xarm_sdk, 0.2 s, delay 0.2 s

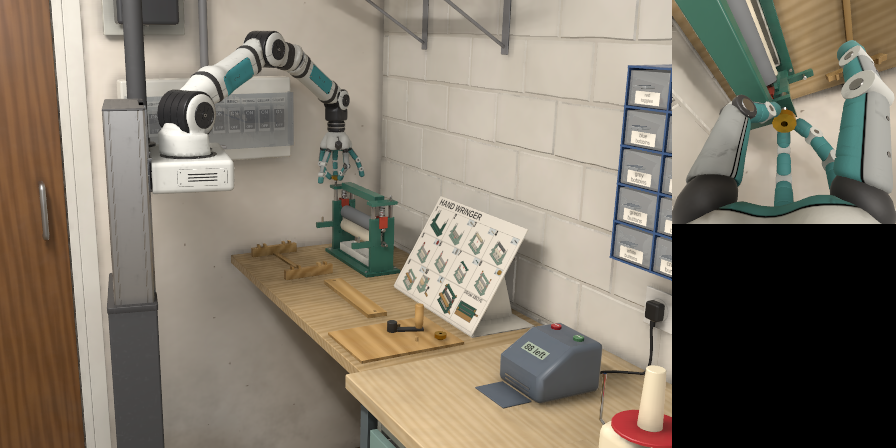R 576 465 1105, 0 1 -100, -44 90 0, 25, tips 0 -20 146, 89 -29 145, 12 16 146, -12 16 146, -89 -29 145. Base. Camera -76 -2045 1598, 24 94 -25, 97 -25 1
arm.set_servo_cartesian([576.0, 465.1, 1105.4, 179.8, 0.3, -154.2])
arm.set_gripper_position(132)
arm.move_thumb(0.0, -20.1, 146.0)
arm.move_index(89.1, -28.6, 145.0)
arm.move_middle(12.1, 16.4, 146.4)
arm.move_ring(-12.2, 16.3, 146.5)
arm.move_little(-88.7, -28.8, 144.9)
base.move(0.0, 0.0, 0.0)

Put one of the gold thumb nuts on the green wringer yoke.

arm.set_servo_cartesian([576.2, 465.5, 1098.0, 179.8, 0.3, -154.2])
arm.set_gripper_position(51)
arm.move_thumb(0.0, -9.4, 140.8)
arm.move_index(89.1, -28.5, 145.1)
arm.move_middle(7.5, 7.6, 141.4)
arm.move_ring(-8.0, 9.2, 143.0)
arm.move_little(-88.8, -28.7, 144.8)
base.move(0.1, 0.0, 0.0)
